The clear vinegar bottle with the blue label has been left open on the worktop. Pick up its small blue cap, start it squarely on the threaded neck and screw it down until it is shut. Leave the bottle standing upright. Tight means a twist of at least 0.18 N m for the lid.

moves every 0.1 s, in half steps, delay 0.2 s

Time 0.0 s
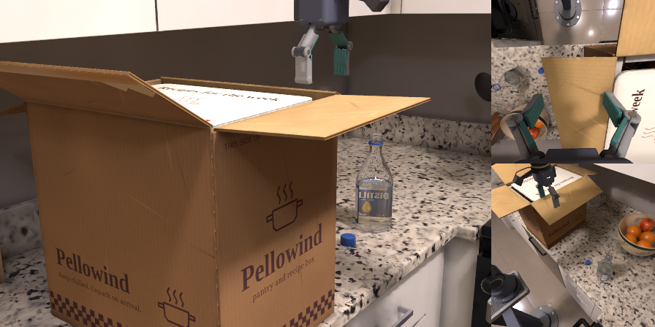C515 R530527484500600500435500424096e592485445

hold
R504498508
R509494524500496500500
R518488545500492500500
R527484565500490500460
R536486580500484500460
R538494590500480500460
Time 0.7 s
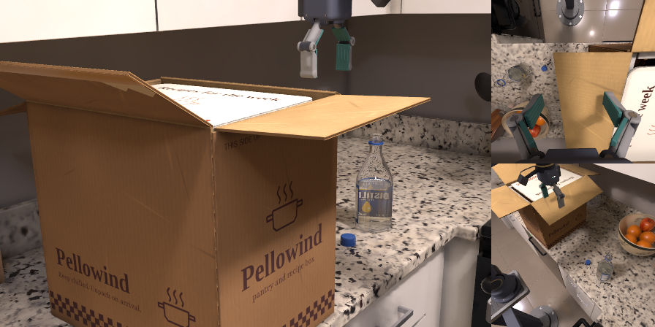C515 R534525493500600500439500421093e590486448

R538510590502478500460
R538530588502476500500
R534552578500474500500
R527570565500474500500
R520584549502474500500
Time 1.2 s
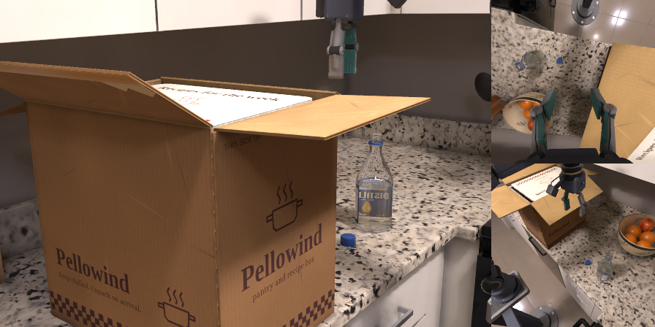C515 R544530517500600499458499409051e587489459

R516594537502474500500
R513598529502474498500
R509600522502474500500
R507600516502474500500
R505602512502474500500
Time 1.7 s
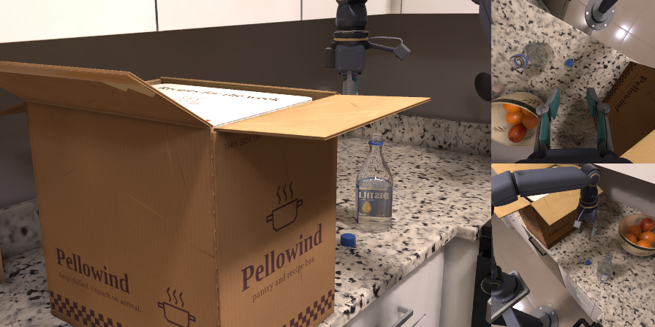C515 R548556528500600499482499402047e587491464

R502602510500474500500
R502602508500476500500
R504598506502480500500
R502592502502484502500
R500578500500488502500
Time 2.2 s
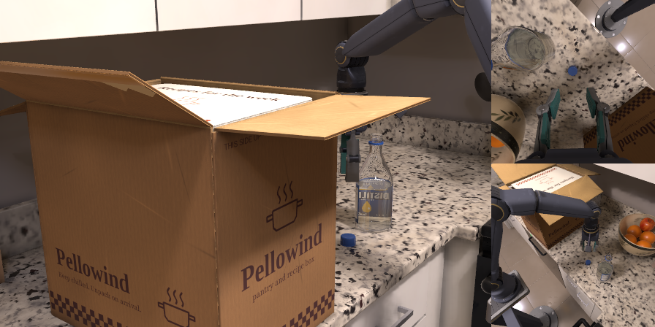C515 R550585530500600500505500400047e583496472

R500562500500492500500
R500546500
R500530500502498500500
R500516500
hold
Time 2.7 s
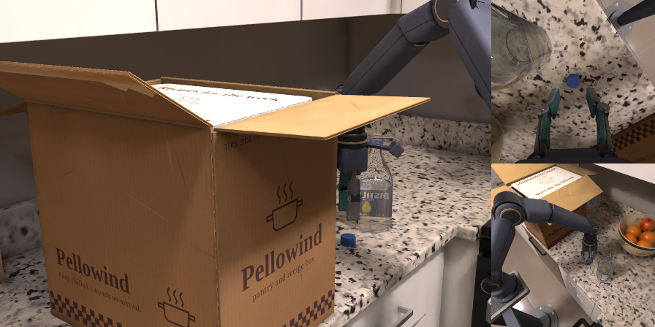C515 R550600530500600500512500401047e581500478

hold
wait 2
R500510500
R500522500
R500534500
R498540500
